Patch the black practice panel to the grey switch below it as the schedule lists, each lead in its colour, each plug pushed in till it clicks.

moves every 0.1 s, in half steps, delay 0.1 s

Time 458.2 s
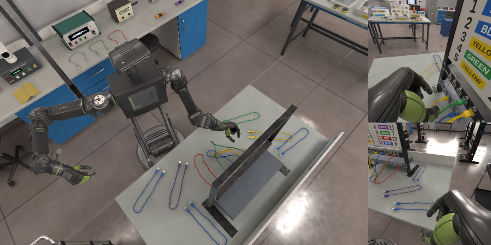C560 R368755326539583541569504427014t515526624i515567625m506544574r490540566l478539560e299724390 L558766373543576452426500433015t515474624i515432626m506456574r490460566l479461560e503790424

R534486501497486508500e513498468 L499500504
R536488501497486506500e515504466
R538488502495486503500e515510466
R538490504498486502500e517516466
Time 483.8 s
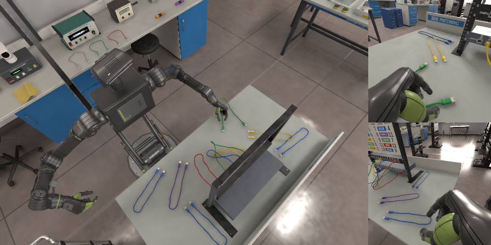C560 R374759297540577550578500438014t515526624i515567625m506544574r490540566l478539560e304761343 L550819435499576436400500501014t515474625i515433626m506457574r490460566l478461559e469777517

L501506496500506500500
hold
L500500500
hold
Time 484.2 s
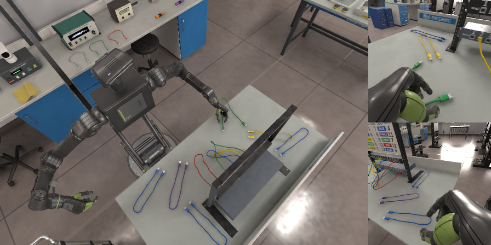C560 R374759297540577550578500438014t515526624i515567625m506544574r490540566l478539560e304761343 L550821434497576436400500505014t515474625i515433626m506457574r490460566l478461559e471775517

hold
hold
hold
L500498498
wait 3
L504506488
L508512475
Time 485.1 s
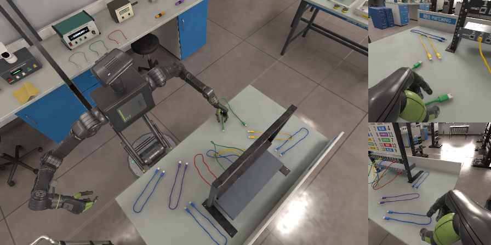C560 R374759297540577550578500438014t515526624i515567625m506544574r490540566l478539560e304761343 L550821433497576436400500505014t515474625i515433626m506457574r490460566l478461559e471776516

L510518461
L511522455502498500500
L509524467
L504524484500498500500
